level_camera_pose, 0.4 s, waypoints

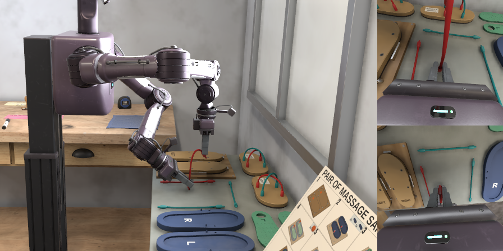R 76 502 1518, 0 100 0, 4 0 -100, 10. L 27 628 1516, 79 61 6, 7 0 -100, 10. Base. Camera 657, 1 26 96, 100 -4 0
R519625629500600500504500400010 L507657629579561506507500400010 B500500500

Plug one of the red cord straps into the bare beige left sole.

R522620639498599513476512404000 L507643641578561510512500401001
